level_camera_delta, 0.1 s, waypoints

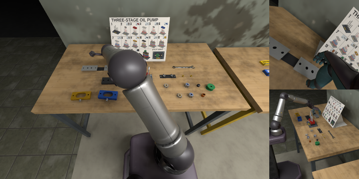R -165 560 611, -5 100 2, -2 -2 100, 68, tips 15 5 124, 21 89 126, 4 88 125, -13 89 122, -27 91 109. Camera 594, 0 82 57, 100 0 0

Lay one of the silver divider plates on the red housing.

R499516500500501500501t500500500i500500500m500500500r500500500l500500500
